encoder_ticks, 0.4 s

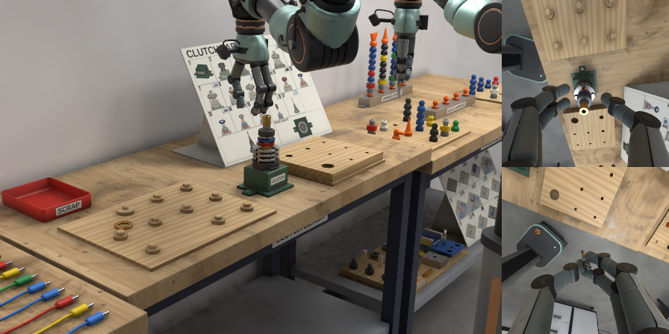R joints 26 -8 86 -8 -112 41, 547 -188 234, 1 0 -100, 77 -64 1, 0, tips 0 -6 144, 12 8 147, -12 -1 144. L joints 27 -8 78 -7 -105 -164, 554 182 196, 0 0 -100, 97 24 0, 45, tips 0 32 146, 12 -30 146, -12 -30 146. Torso joints 920. Base. Camera -789 782 567, 86 -39 -33, -41 -91 1
2346,1959,3026,1962,779,2510,0,0,-6,144,12,8,147,-12,-1,144,2351,1963,2938,1970,853,179,45,0,32,146,12,-30,146,-12,-30,146,920,0,0,2048

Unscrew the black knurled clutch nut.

2347,1956,3025,1956,780,2509,0,0,9,136,12,-10,139,-12,-9,140,2351,1964,2938,1973,854,179,45,0,32,146,12,-31,147,-12,-31,147,920,0,0,1985
